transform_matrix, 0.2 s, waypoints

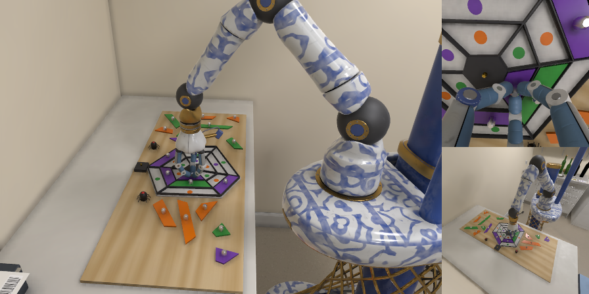R 424 -254 39, 0 0 -100, 29 96 0, 8, tips 0 -12 146, 10 6 147, -11 6 146. Base. Camera 521 655 675, -17 -84 -51, -98 19 2
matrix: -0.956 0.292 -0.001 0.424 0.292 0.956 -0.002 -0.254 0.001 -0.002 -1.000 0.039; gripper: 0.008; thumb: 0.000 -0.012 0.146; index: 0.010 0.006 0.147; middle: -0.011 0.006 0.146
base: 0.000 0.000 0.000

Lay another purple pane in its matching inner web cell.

matrix: -0.956 0.293 -0.001 0.424 0.293 0.956 -0.002 -0.254 0.000 -0.002 -1.000 0.036; gripper: 0.000; thumb: 0.000 -0.006 0.143; index: 0.001 0.001 0.143; middle: -0.003 0.002 0.142
